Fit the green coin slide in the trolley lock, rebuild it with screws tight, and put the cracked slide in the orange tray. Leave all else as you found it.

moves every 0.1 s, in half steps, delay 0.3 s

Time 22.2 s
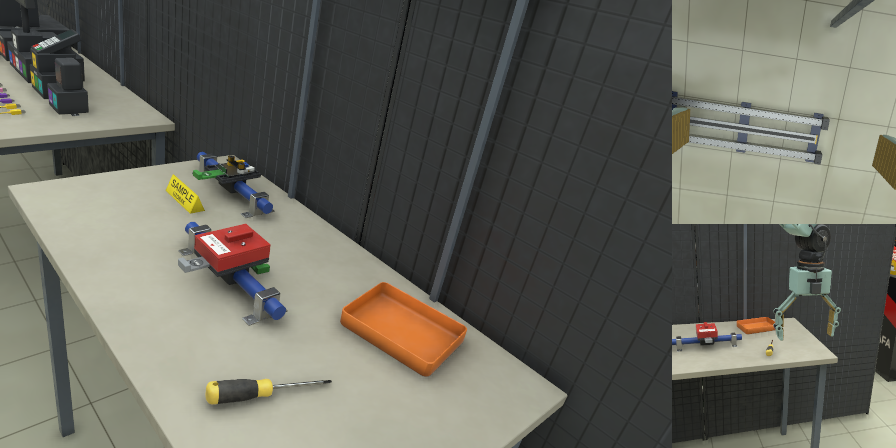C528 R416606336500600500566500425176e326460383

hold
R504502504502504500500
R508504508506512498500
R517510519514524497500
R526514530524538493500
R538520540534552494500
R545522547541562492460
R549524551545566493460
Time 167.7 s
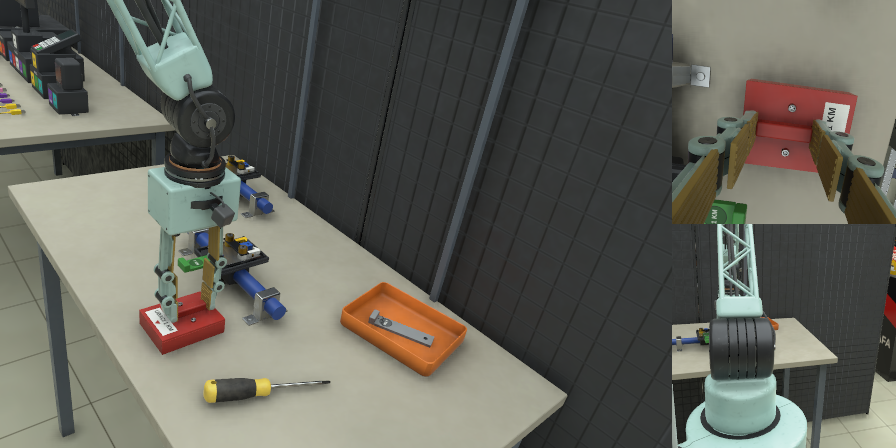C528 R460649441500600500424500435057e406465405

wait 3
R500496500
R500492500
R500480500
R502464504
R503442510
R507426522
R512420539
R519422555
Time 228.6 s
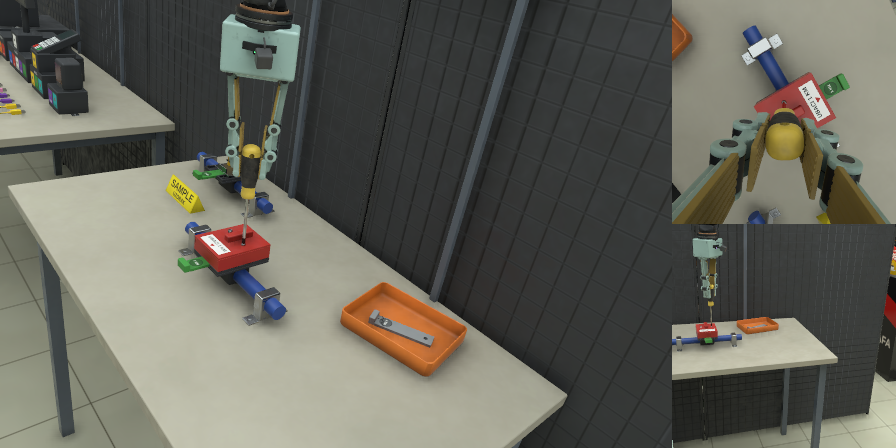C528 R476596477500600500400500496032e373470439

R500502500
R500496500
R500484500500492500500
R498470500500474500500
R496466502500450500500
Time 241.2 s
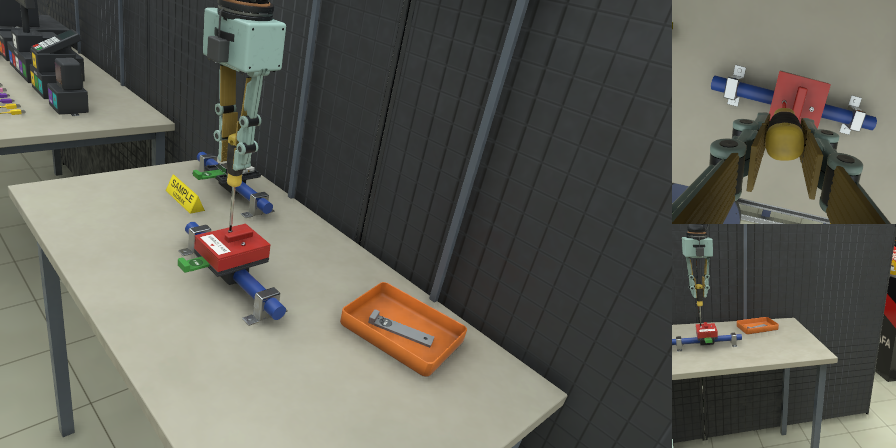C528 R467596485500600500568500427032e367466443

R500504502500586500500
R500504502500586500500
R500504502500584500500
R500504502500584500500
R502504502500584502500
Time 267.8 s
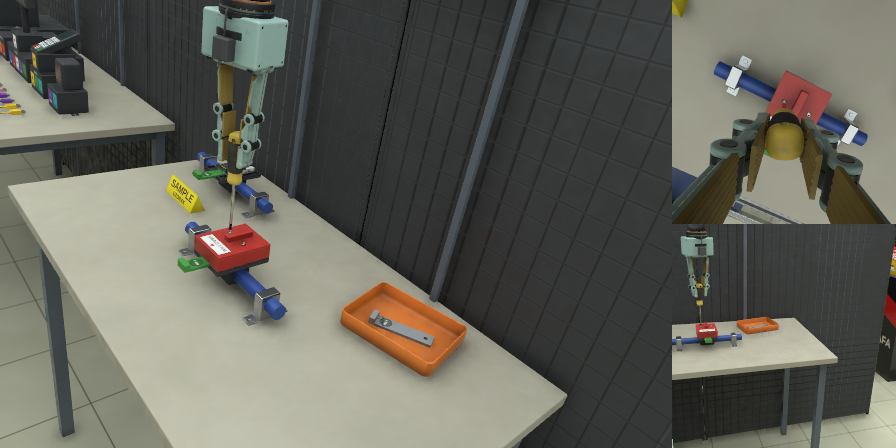C528 R468595485500600500589500455032e367466443

R502500500500416500500
R502500500500416500500
R502502500500422500500
R500508500500452500500
R500514500500488500500
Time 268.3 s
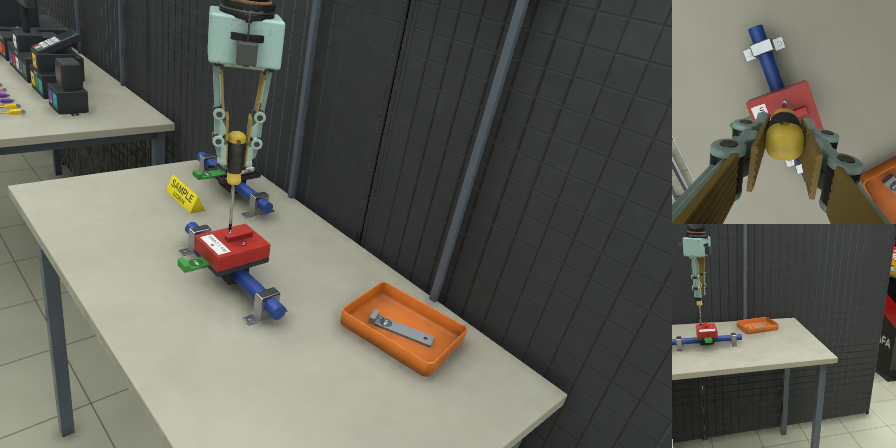C528 R468595485500600500595500530032e368466443

R500510500500532500500
R500506498500564500500
R498506500500582500500
R498506500500586500500
R498506500500586500500
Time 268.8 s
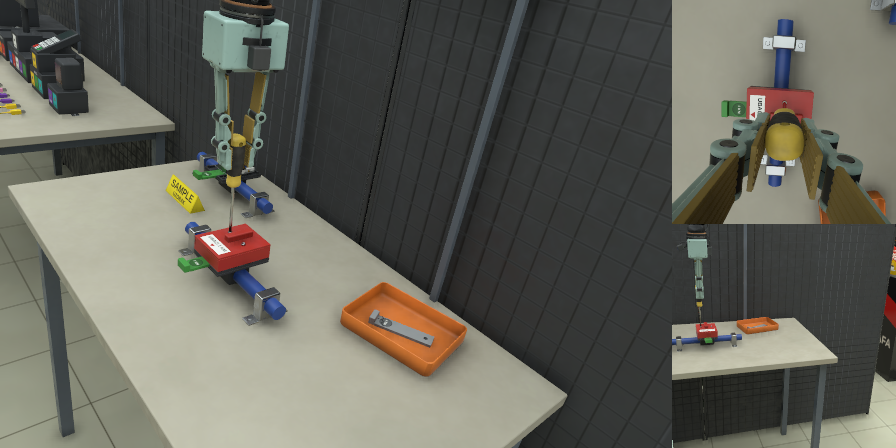C528 R468597485500600500583500555032e368466444

R498506500500584500500
R498506500500584500500
R498506500500586500500
R500506502500586500500
R498506502500586500500
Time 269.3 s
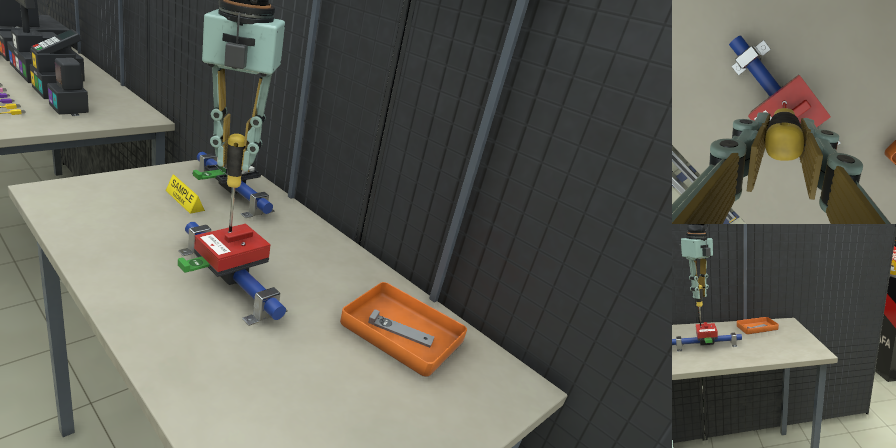C528 R468597485500600500599500485031e368466443

R500506502500586500500
R500506500500584500500
R500506500500584500500
R500506502500586500500
R500506502500586500500
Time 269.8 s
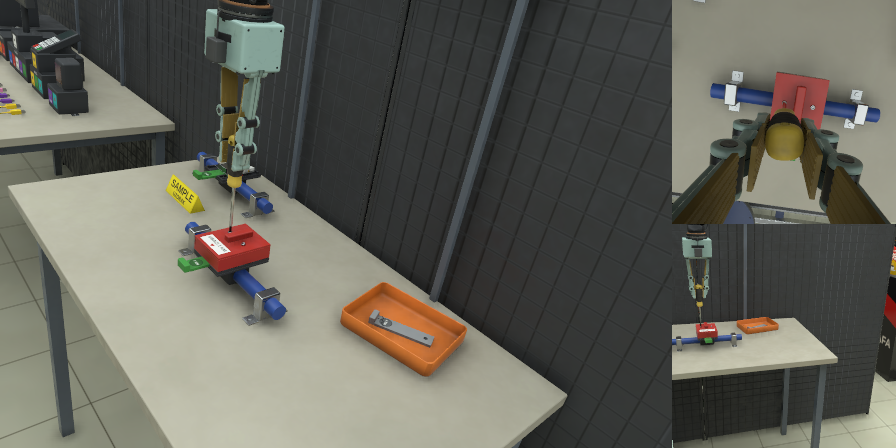C528 R468597486500600500560500420031e367466444

R500506502500586500500
R500506502500586500500
R500506502500584500500
R500506500500586500500
R500506500500586500500
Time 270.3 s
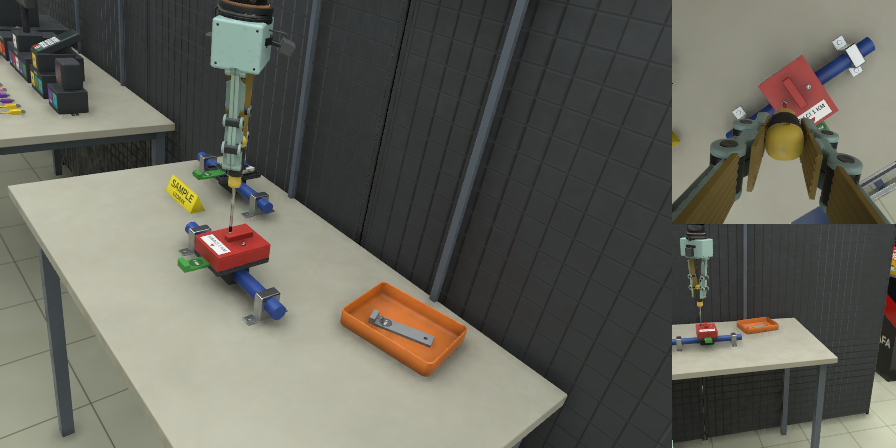C528 R467597486500600500489500401031e367466444

R502506500500586500500
R502506500500586500500
R502506500500588500500
R502506500500588500500
R502506500500578500500
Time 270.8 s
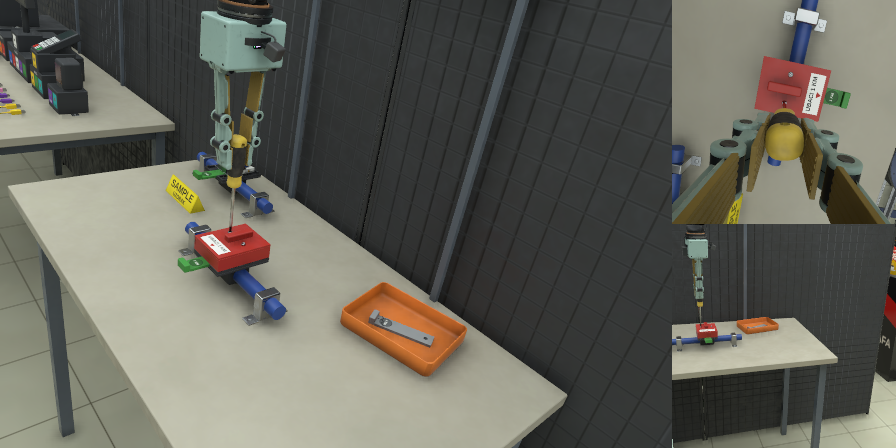C528 R468597486500600500424500435031e367466444

R500506500500548500500
hold
hold
R500502500
R500498500
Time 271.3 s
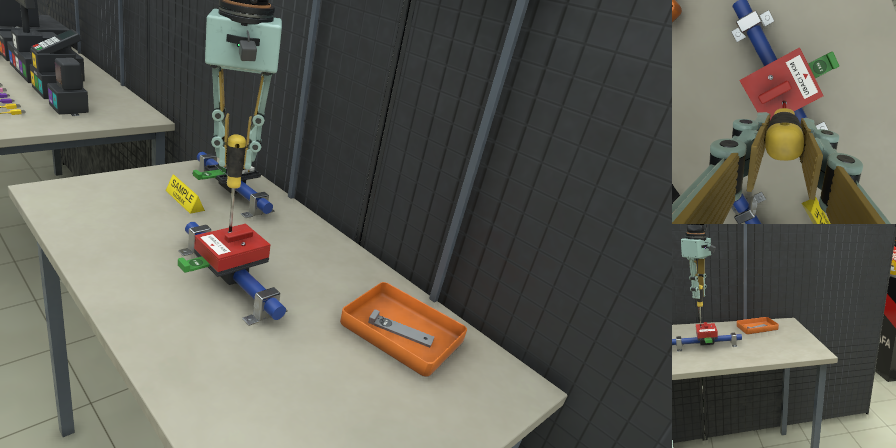C528 R468597486500600500400500492031e368466444

R500486498
R502474492504506502500
R512460475512508505500
R523448451520512505500
R535448424530514508500
R542488406539514510500
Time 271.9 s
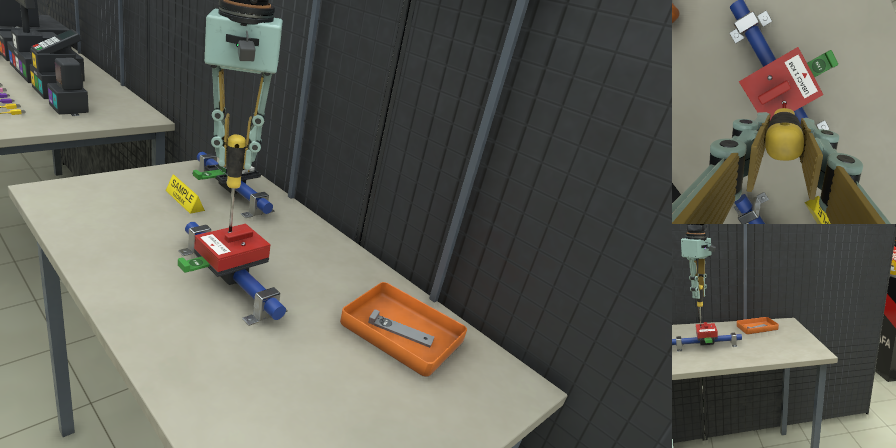C528 R468597486500600501400500494032e367466443

R544512394545516513500
R543520386547516511500
R541532384548518509500
R535544384548520507500
R529552384550524505500
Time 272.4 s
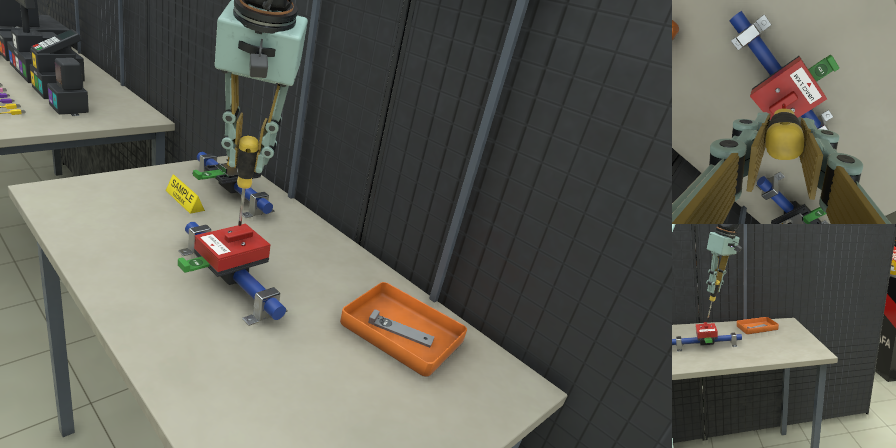C528 R477590467494596527400492505032e374466422

R523562381554528503500
R517572383556532501500
R509580386556536499500
R500584396552540497500
R493584409546544495500
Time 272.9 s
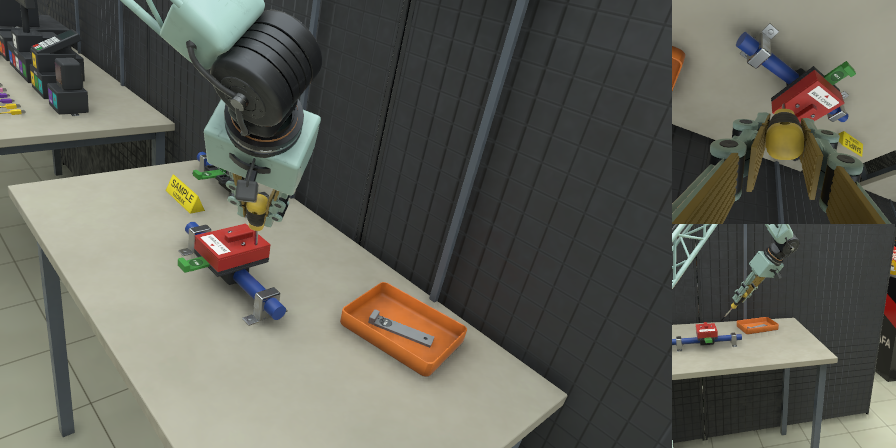C528 R485601438497575566403481517032e386477389

R487582423541546492500
R482576439535546492500
R481568449527546492500
R484560463517546491500
R488550473509546490500
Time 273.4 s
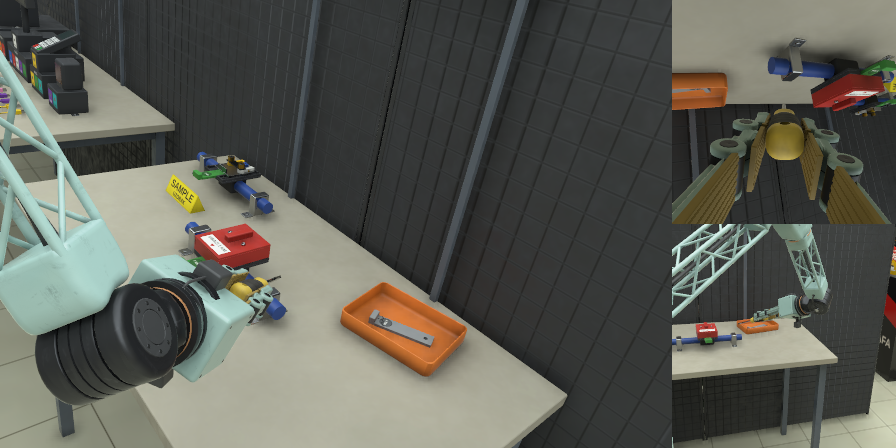C528 R486622412529538588413472541032e393495358

R491544481498544492500
R497538488490542491500
R502532494483540491500
R508532498477538491500
R510534503473536490500
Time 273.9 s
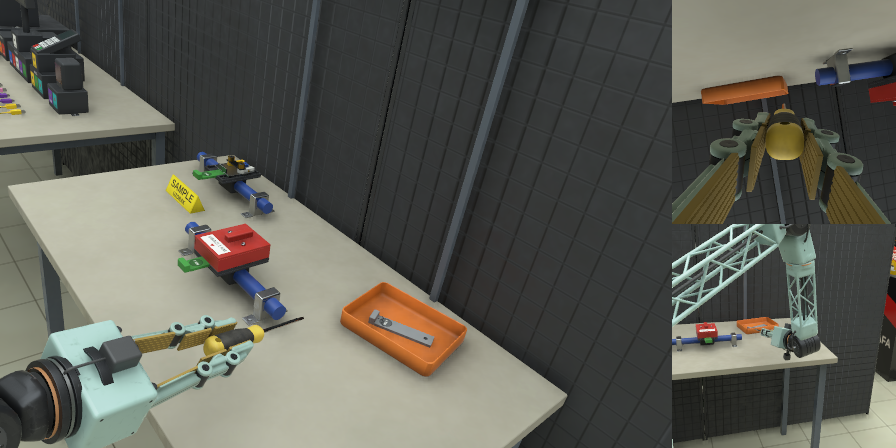C528 R482637402567521572434472570032e396505352

R510536505474530492500
R510538509478522495500
R508538508484514495500
R508538506492508496500
R504534504
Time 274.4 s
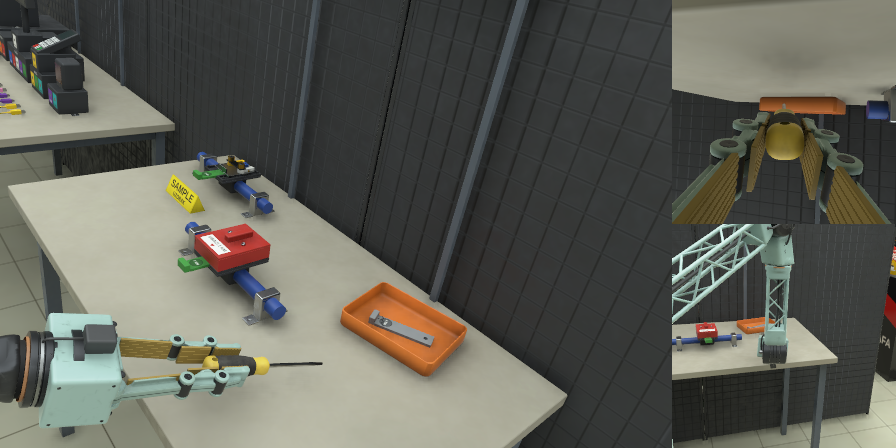C528 R483646401587525542458493591032e401507367

R502530502
R502522502
R502514502
R500506502498500502522
hold
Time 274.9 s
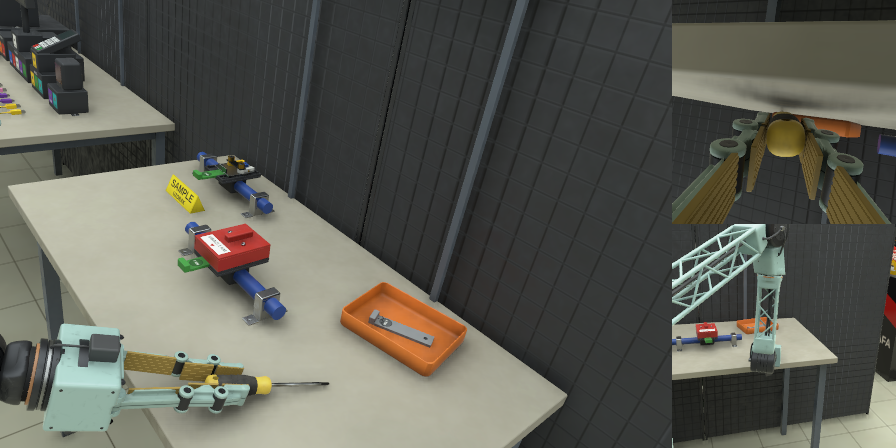C528 R484655401591525534465501594032e407516373

hold
hold
hold
hold
hold
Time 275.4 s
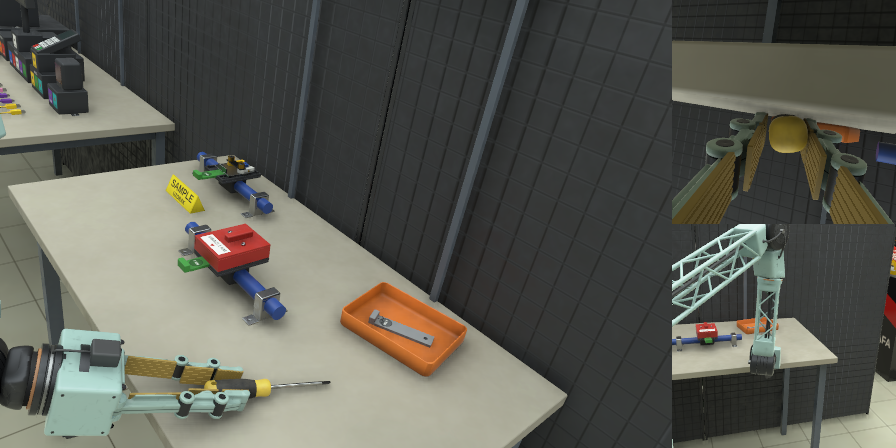C528 R484658402591525534465501594043e408518373

hold
R500496500
R500488500
R498476500
R496462498
R488446495
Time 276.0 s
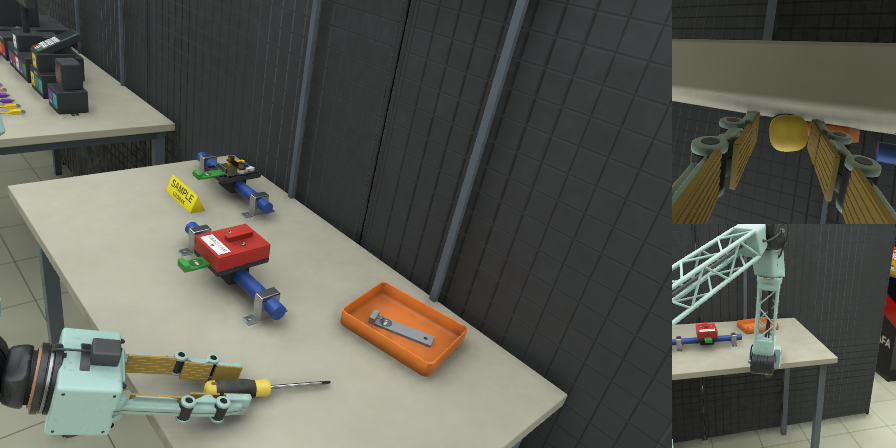C528 R484657402591526534465501594054e407517373

R480430493
R471418490
R465412488
R465418486
R471430488
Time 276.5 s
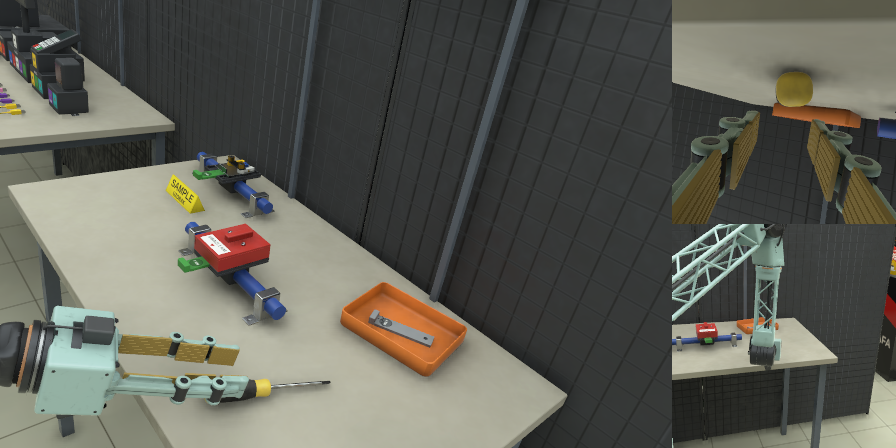C528 R481646401591526534465501594054e402506373

R480452493
R488468495
R494488498
R498496500
hold
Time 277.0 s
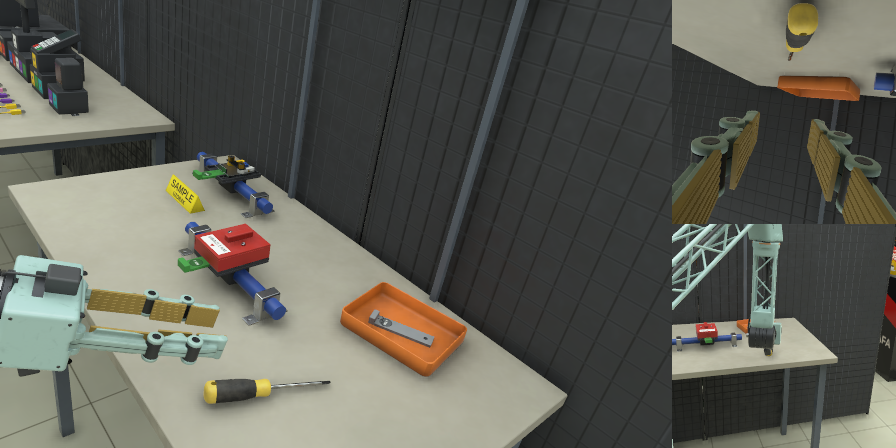C528 R473627398591526533465501594054e391487371

hold
hold
hold
hold
hold
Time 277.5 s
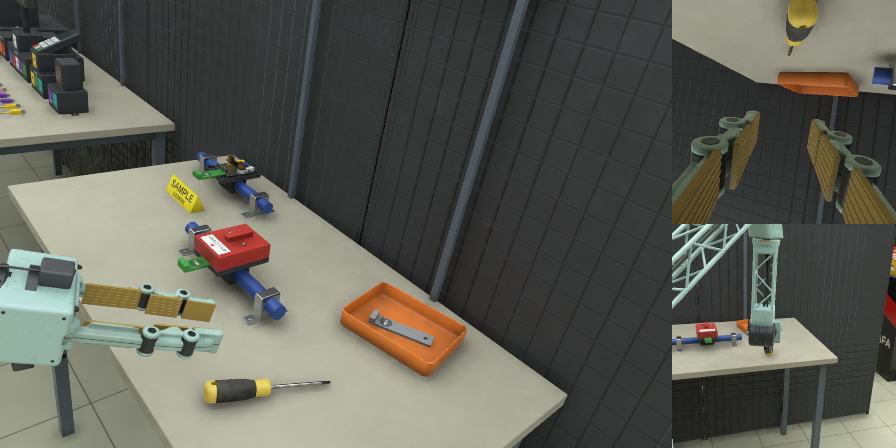C528 R473625398590526534465501594054e389485370

hold
hold
hold
hold
hold
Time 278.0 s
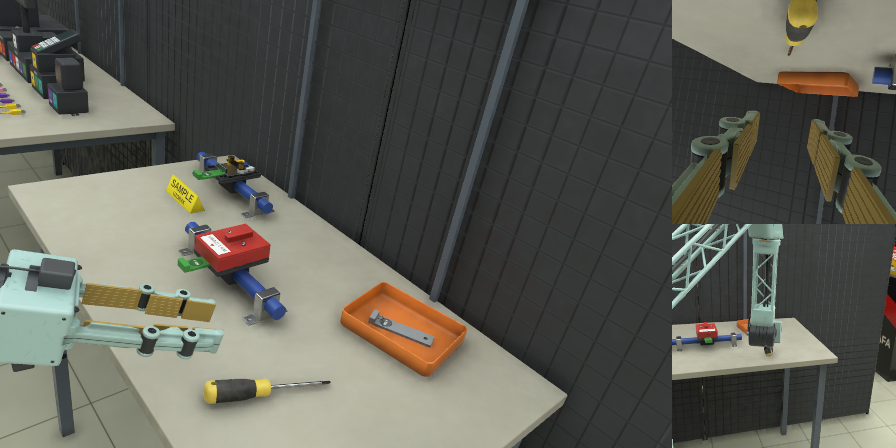C528 R473625398591526534465501594054e390485370

hold
hold
hold
hold
hold
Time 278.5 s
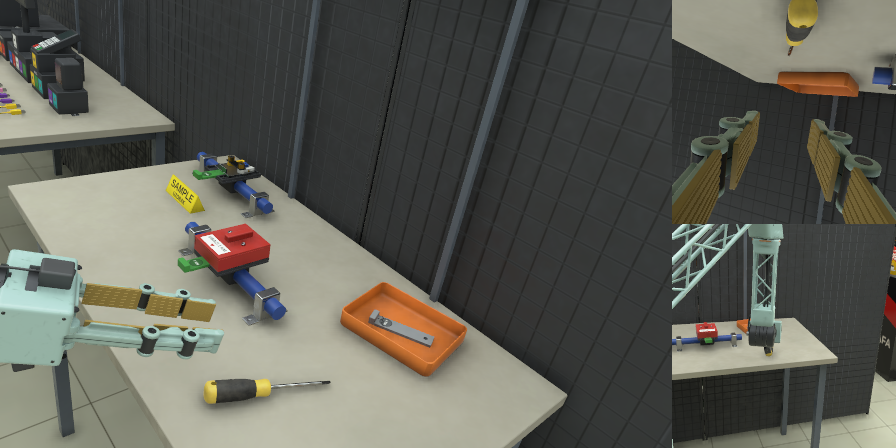C528 R473625398591526534465501594054e390485370

done
